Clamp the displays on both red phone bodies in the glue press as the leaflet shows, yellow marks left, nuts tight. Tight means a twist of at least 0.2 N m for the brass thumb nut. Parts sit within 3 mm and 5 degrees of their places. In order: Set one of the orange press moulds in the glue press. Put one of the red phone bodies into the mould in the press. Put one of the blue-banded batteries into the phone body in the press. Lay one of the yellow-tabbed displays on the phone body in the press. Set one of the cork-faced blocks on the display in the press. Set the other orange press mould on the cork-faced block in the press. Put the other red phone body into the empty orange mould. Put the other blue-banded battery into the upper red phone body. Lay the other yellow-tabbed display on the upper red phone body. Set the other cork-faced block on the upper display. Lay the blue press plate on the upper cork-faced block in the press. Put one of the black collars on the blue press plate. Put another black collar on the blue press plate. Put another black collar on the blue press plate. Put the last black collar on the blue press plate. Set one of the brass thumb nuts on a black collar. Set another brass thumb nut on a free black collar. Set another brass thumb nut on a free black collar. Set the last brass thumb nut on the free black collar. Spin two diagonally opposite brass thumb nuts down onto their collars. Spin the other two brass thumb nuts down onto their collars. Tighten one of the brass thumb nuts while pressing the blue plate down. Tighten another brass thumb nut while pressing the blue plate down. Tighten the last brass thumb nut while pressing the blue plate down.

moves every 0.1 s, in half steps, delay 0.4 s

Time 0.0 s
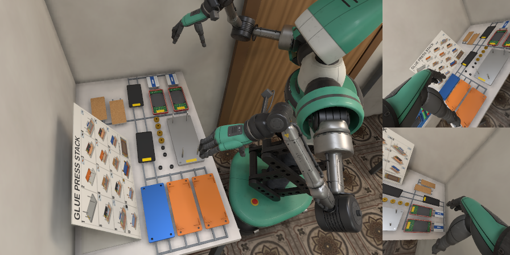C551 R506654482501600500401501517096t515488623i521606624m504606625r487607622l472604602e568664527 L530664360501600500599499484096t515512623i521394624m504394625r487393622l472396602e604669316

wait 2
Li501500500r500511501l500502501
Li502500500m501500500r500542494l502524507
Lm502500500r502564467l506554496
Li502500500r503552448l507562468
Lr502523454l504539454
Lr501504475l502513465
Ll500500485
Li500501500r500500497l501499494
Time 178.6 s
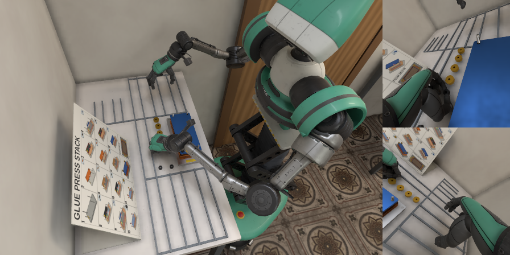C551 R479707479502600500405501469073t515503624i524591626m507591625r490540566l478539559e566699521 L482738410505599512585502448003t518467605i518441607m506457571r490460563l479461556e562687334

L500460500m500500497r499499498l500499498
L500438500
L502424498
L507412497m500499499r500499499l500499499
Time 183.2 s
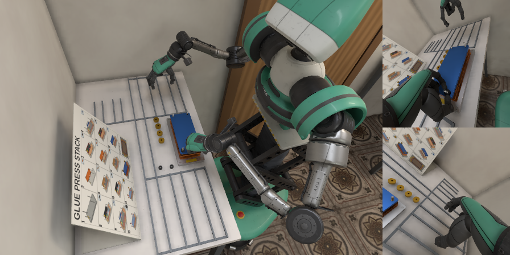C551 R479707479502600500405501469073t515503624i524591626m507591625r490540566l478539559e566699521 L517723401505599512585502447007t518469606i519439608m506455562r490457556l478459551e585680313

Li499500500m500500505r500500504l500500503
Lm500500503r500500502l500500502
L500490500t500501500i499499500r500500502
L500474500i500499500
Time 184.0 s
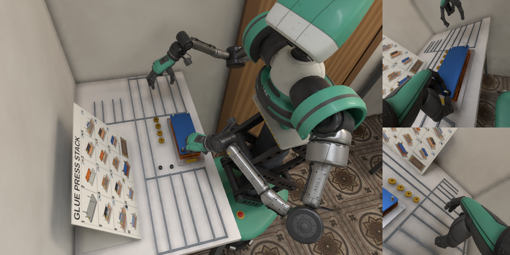C551 R479707479502600500405501469073t515503624i524591626m507591625r490540566l478539559e566699521 L517722401505599512585502447009t517470606i518436608m506457574r490459564l478460558e585680313

L418488459489474504500
L411498456489472506500
L422508460491476504500
L443524470493482505500
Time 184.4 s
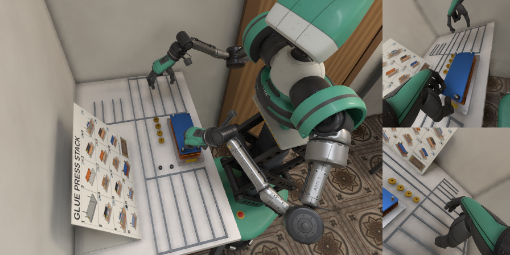C551 R479707479502600500405501469073t515503624i524591626m507591625r490540566l478539559e566699521 L513711399503599510587503450010t517471606i518435608m506457574r490459566l478460559e581676312

L467542483493490503500
L485554493
L496560497
L502562500e514514503
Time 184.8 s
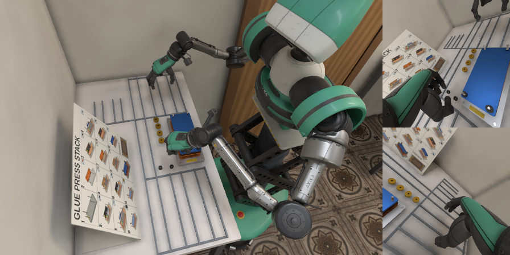C551 R479707479502600500405501469073t515503624i524591626m507591625r490540566l478539559e566699521 L496710390500600504594502466010t517471606i518435608m506457574r490459566l479461560e574677316

L502556500e511512504
L502546500e509512504
L502530500e505510503
L500514500e502504500
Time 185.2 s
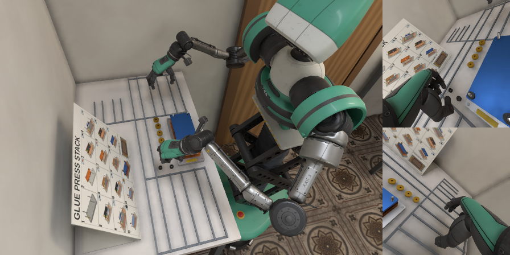C551 R479707479502600500405501469073t515503624i524591626m507591625r490540566l478539559e566699521 L491721387499600501596502471010t517471606i518435608m506457574r490459566l479461560e574680318

hold
hold
hold
L500510500500494500500
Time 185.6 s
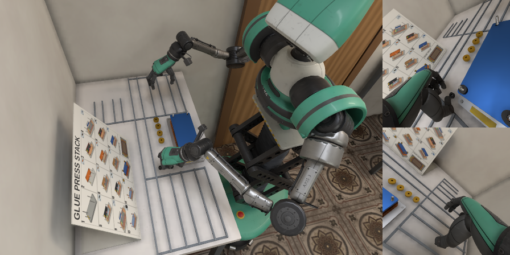C551 R479707479502600500405501469073t515503624i524591626m507591625r490540566l478539559e566699521 L491730388499600501596502471010t517471606i518435608m506457574r490459566l479461560e575683319

L500522500500488500500
L502528500500490500500
L502524500500494500500
L500520500
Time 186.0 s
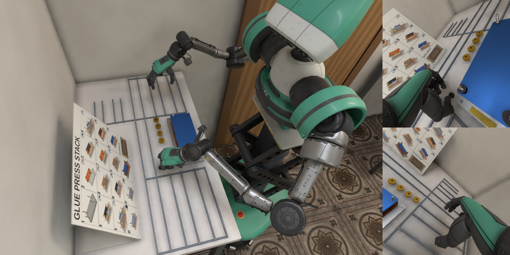C551 R479707479502600500405501469073t515503624i524591626m507591625r490540566l478539559e566699521 L491731387498600501596502471010t517471606i518435608m506457574r490459566l479461560e575683319

L500514500
L500506500
L500502500
hold
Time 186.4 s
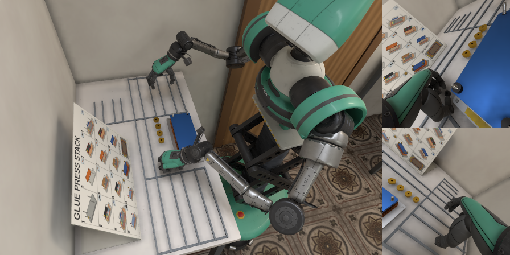C551 R479707479502600500405501469073t515503624i524591626m507591625r490540566l478539559e566699521 L491737387498600501597502477010t517471606i518435608m506457574r490459566l479461560e576685321

hold
Lt500495500i500505500
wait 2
Li500505500
Lt500503500i500501500
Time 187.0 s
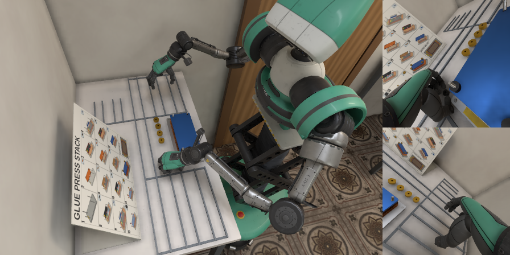C551 R479707479502600500405501469073t515503624i524591626m507591625r490540566l478539559e566699521 L491738387498600501597502477010t517471606i518435608m506457574r490459566l479461560e577686321

Lt500500499i500503499m500500499r500500498l500500499
Lt501496497i501504497m500500497r500500497l500500497
Lt501494497i501505497l501500497
Lt501494498i501506498m500500497r500500497
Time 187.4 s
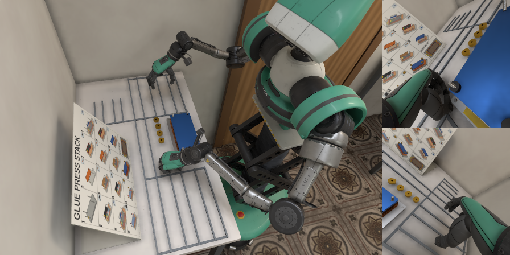C551 R479707479502600500405501469073t515503624i524591626m507591625r490540566l478539559e566699521 L491738387498600501597502477004t517467606i518440608m506457574r490459566l479461560e577686321

Lm500500497r500500497l501499497
Lt500494498m500500497
Li501507497m500500497r500500497
Lm500500497r500500497l500500498
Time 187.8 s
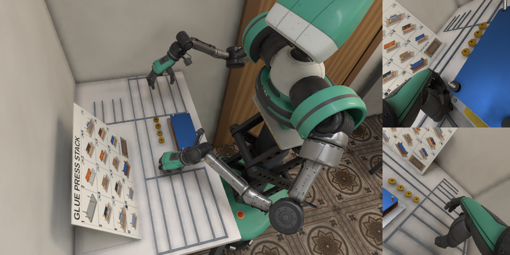C551 R479707479502600500405501469073t515503624i524591626m507591625r490540566l478539559e566699521 L491738387498600501597502477003t518467605i518441607m507457572r490459564l479461557e577686321

L500490500
L500472500m500500497r500499497l500500498
L498444500
L500416500
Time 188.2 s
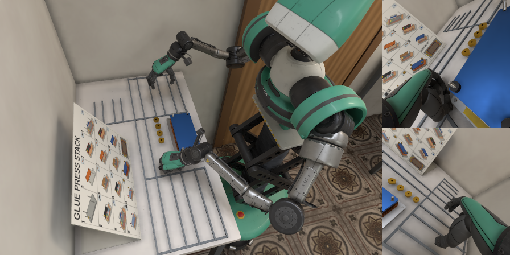C551 R479707479502600500405501469073t515503624i524591626m507591625r490540566l478539559e566699521 L491738387498600501597502477003t518467606i518441608m507457568r490459561l479460555e577686321

L501400504500500500500m500499498r499499499l500499499
L502394511e473468493
L509414536e464478507
L520452573500502500500r500499499l500499499
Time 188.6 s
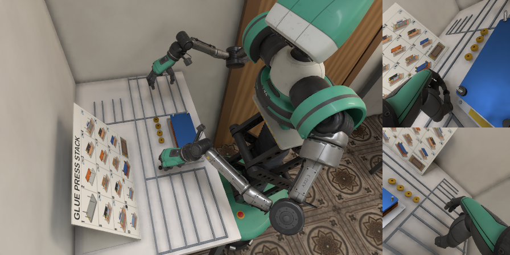C551 R479707479502600500405501469073t515503624i524591626m507591625r490540566l478539559e566699521 L491730387498600501597502477003t518467606i518441608m507457564r491459557l479460552e576684320

L527484599500504500500
L528496607500504500500
L527498609500504500500
L528500607500504500500
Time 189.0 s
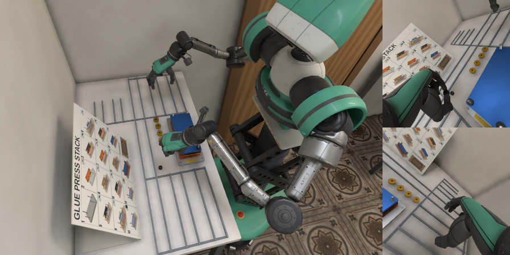C551 R479707479502600500405501469073t515503624i524591626m507591625r490540566l478539559e566699521 L493711393498600501597502477003t518467606i518441608m507456563r490458557l479459551e570679319

L528500607500504500500e455512575
L530500608
L528500603500504500500
L525504599
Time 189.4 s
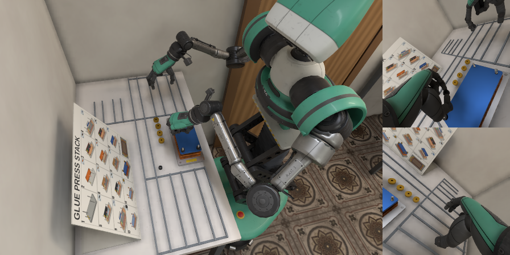C551 R479707479502600500405501469073t515503624i524591626m507591625r490540566l478539559e566699521 L498710415498600501597502474003t518467606i518441608m507456563r490457556l478458551e561684332

L520514575
L512528541
L505528515
L502514502
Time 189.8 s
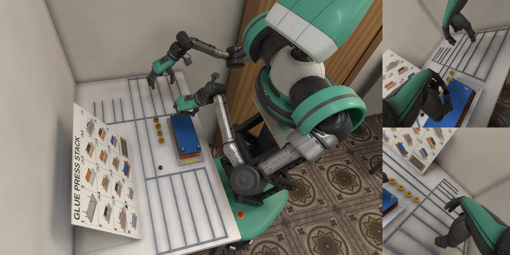C551 R479707479502600500405501469073t515503624i524591626m507591625r490540566l478539559e566699521 L504710438498600501596502472003t518467606i518441608m507456563r490457556l478458551e552686349

hold
L500500500500502500500
L500500500
hold
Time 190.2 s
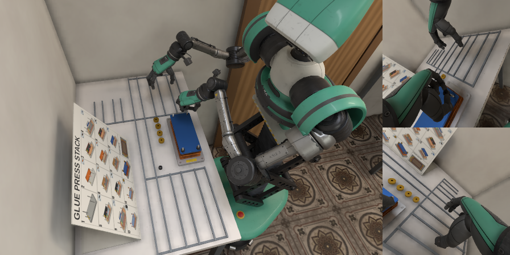C551 R479707479502600500405501469073t515503624i524591626m507591625r490540566l478539559e566699521 L507715446498600501596502472003t518467606i518441608m507456563r490457556l478458551e551688358

L500500498
L500506500
L500510500
L500510500
L498510500
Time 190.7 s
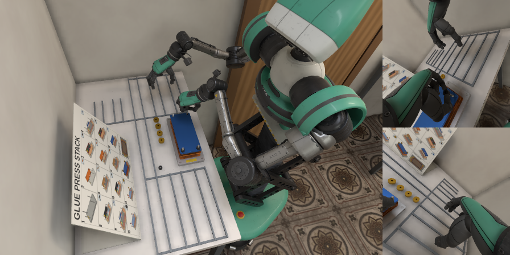C551 R479707479502600500405501469073t515503624i524591626m507591625r490540566l478539559e566699521 L507715446498600501596502471003t518467606i518441608m507456563r490457556l478458551e551689358

L498510500
L500510498e499498494
L500510498
L500498500
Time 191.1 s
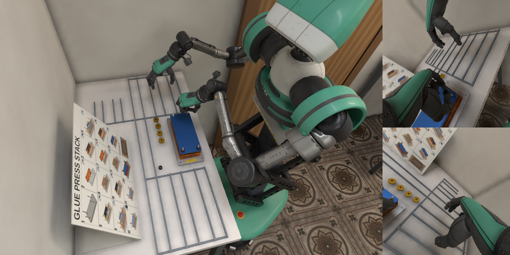C551 R479707479502600500405501469073t515503624i524591626m507591625r490540566l478539559e566699521 L507717446498600501596502471003t518467606i518441608m507456563r490457556l478458551e552689357

hold
hold
hold
hold
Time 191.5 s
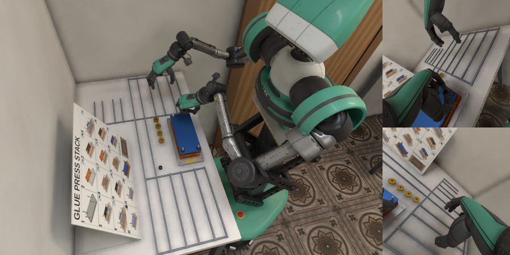C551 R479707479502600500405501469073t515503624i524591626m507591625r490540566l478539559e566699521 L507719446498600501596502471003t518466606i518441608m507456563r490457556l478458551e552689357

hold
L500490500
L500484500
L502486500
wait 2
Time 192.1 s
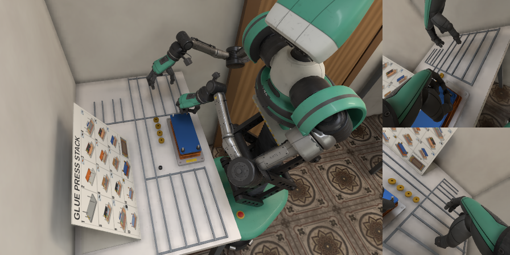C551 R479707479502600500405501469073t515503624i524591626m507591625r490540566l478539559e566699521 L506718446498600501596502471003t518466606i518441608m507456563r490457556l478458551e552689357

hold
L500502500
L500506498
L502510498
L502512500
L500512500
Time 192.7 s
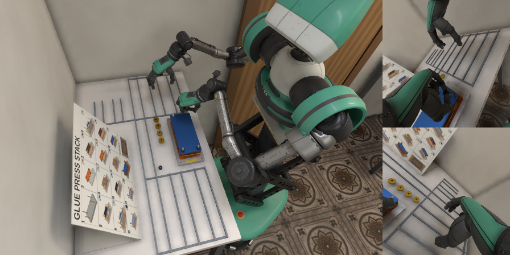C551 R479707479502600500405501469073t515503624i524591626m507591625r490540566l478539559e566699521 L507716446498600501596502471003t518466606i518441608m507456563r490457556l478458551e551688357

L500510500
L500510500
L500510500
L500512500
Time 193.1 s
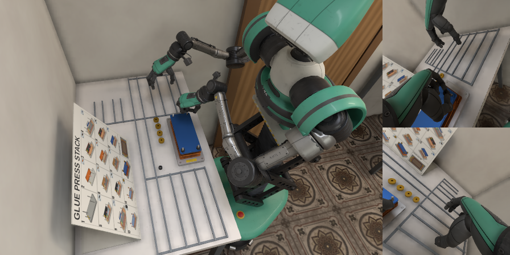C551 R479707479502600500405501469073t515503624i524591626m507591625r490540566l478539559e566699521 L507717446498600501596502471003t518466606i518441608m507456563r490457556l478458551e552689357

L500512500
L500510498t500495499i502507496m500499500
L500510498
L502508500
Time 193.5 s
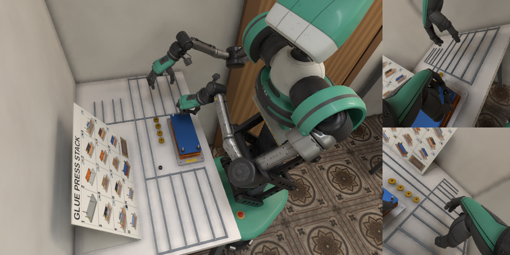C551 R479707479502600500405501469073t515503624i524591626m507591625r490540566l478539559e566699521 L507720446498600501596502471003t518466606i518441608m507456563r490457556l478458551e553690357

hold
hold
hold
Lt500497499i500504498
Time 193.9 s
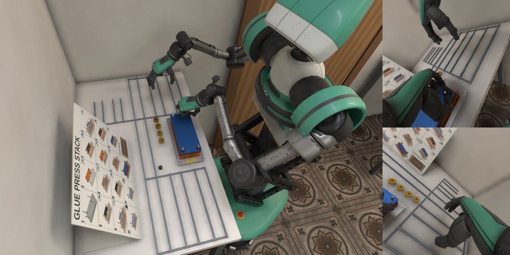C551 R479707479502600500405501469073t515503624i524591626m507591625r490540566l478539559e566699521 L507722446498600501596502471003t518466606i519441608m507455563r490457556l478458551e553690356

Lt501500500i500501500
Lt500501500i500499500
Lt500502500i500498500
Lt500503501i500498500
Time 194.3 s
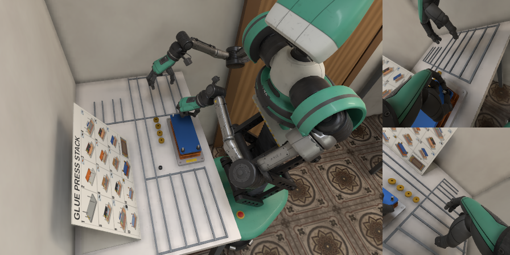C551 R479707479502600500405501469073t515503624i524591626m507591625r490540566l478539559e566699521 L507723446498600501596502471004t517467606i519441608m507455563r490457556l478458551e554691356

Lt500504501i500497500
Lt500502500i500497500m500500501r500500501l500500501
Lt500500499i499498500m500501505r500500503l500501503
Lm500502507r500501503l501503504
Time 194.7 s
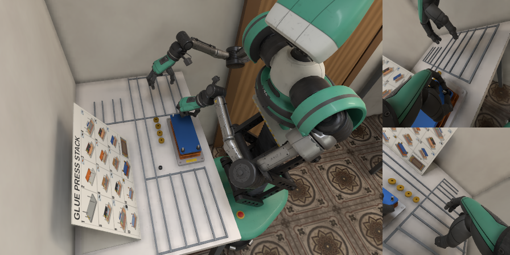C551 R479707479502600500405501469073t515503624i524591626m507591625r490540566l478539559e566699521 L507723446498600501596502471006t518468607i519440608m507455563r490457556l478458551e554691356

Lm500502508r500502507l501502505
Lm500500506r500501504l500501503
Lm500500504r500500504l500500502
Lr500500502l500500502
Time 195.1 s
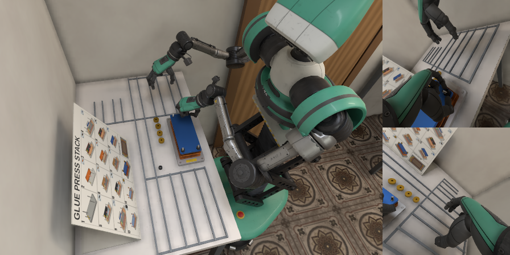C551 R479707479502600500405501469073t515503624i524591626m507591625r490540566l478539559e566699521 L507723446498600501596502471010t518471607i519437608m507455564r490458557l478459552e554691356

Ri500501500m500499500 Lr500500502
Rt501496500i498505500m499488498 Lm500500501r500500502
Rt501491500i495510500m498468483 Lr500500502l501500502
Rt500487499i493512499m499456461 Lr500501501
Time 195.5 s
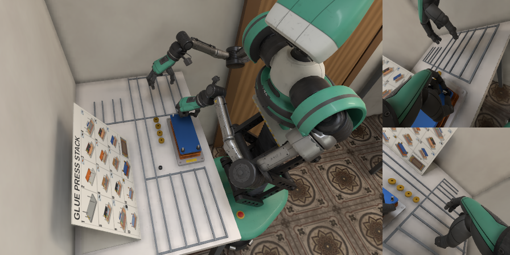C551 R479707479502600500405501469073t515503624i524591626m507591625r490540566l478539559e566699521 L507723446498600501596502471009t518470607i518437608m507456573r490459563l478461557e554691356

Rt500489499i494509498m501467455
hold
Ri498502499m501497486
Rm500499495
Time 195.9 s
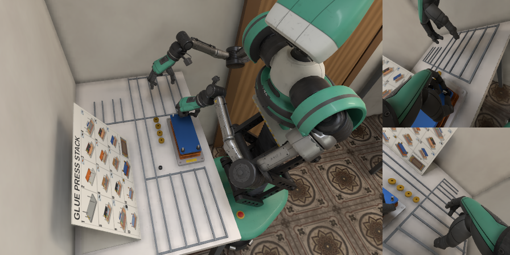C551 R479707479502600500405501469072t515496625i520599626m505568616r490540566l478539559e566699521 L507723446498600501596502471009t518470607i518437608m507457574r490459566l479461559e554691356

hold
R501500496t500508502i500497501 L500496500
R502502482500494500500t500513501i500492501 L500480500
R502506460500486500500t500515500i500488501 L498460498
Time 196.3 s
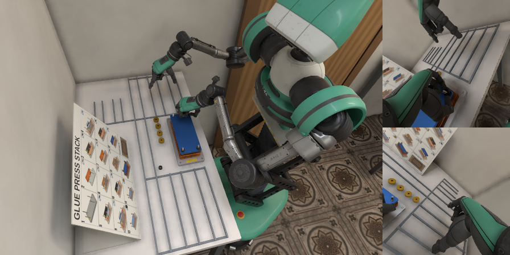C551 R479707479502600500405501469070t515488623i515604624m506544576r490540566l478539559e566699521 L507723446498600501596502471009t518470607i518437608m507457574r490460566l479461560e554691356

R501510431500476500500t500512495i500490500 L500440482500498500500
R500510406498470502500t500511489 L502434460
R501508392498466502500t501512484i500494491 L500452427500496498500
R502504388498464502500t500510487i500490484 L501480400500492498500
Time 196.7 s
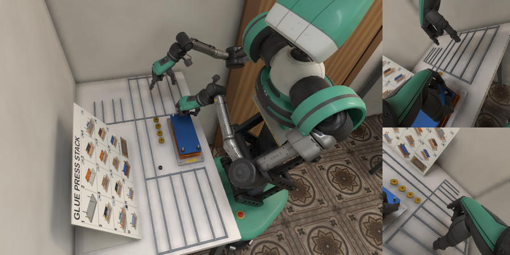C551 R479708476502600500406502466058t515498625i515597626m506543574r490540566l478539559e566699521 L507720446498600501596502471009t518470607i518437608m507457574r490460566l479461560e553690357

R502502388498464502500t501511492i501490483 L502496388500492498500e540492410
R504500389498464502500t501510497i501491489 L502496388498492498500e545486409
R504498389498464502500t501510499i501490496 L501496390498492498500e552482414
R502498388498464502500t501508499i501490499 L501496392500494498500e559480416
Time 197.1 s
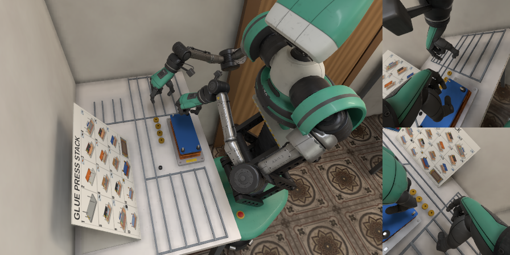C551 R479710456501600500416501446036t516514612i515585622m506543574r490540566l478539559e558700517 L507709435498600501596502474009t518470607i518436608m507457574r490460566l479461560e553688351

R502498386498462502500t499499500i500499500 L501498390500494498500e563474419
R502502386498462502500t499498499i500499499m500500498r500500499l501500499 L502496388498492498500e566468423
R501510390498464502500t500496500i501496500m500501500r499500500l500500501 L501496390498492498500e569462430
R503522394498464502500t501502500i501495500 L501496390498492500500
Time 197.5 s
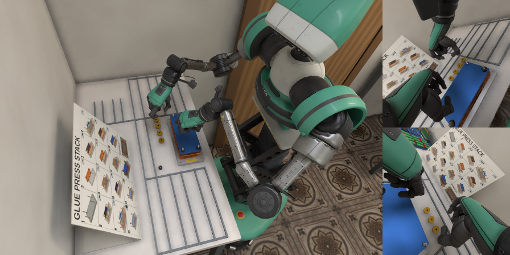C551 R479710433501600499433500426017t517525607i517572608m506543574r490540566l478539559e547701506 L507708411499600501598501479009t518470607i518436608m507457574r490460566l479461560e562685332

R504542399498464502500t501503501i501496501m500500501r500500501l500500501 L503498391500492498500
R502556407498466502500t501504500i500498500 L503496393500494498500
R501564421498468500500t500499500 L501496394498494498500
R502564437498472500500t500502499i500496499m500500498r500500498l500500498e476482475 L501496400498492500500
